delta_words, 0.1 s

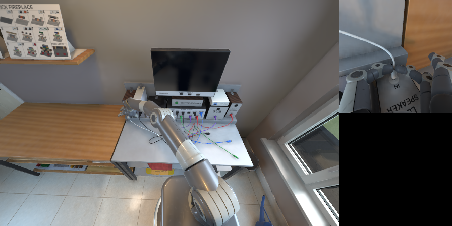R -395 840 741, -34 88 34, -92 -39 8, 3, tips 0 -17 159, 30 94 177, 0 9 161, -30 94 177. Base. Camera 921, 0 74 68, 100 0 0

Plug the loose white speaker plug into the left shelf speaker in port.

R right 5 up 8 away 4 tipaway 0 close 3t500511493i500500500m500486491r500500500 B500500500
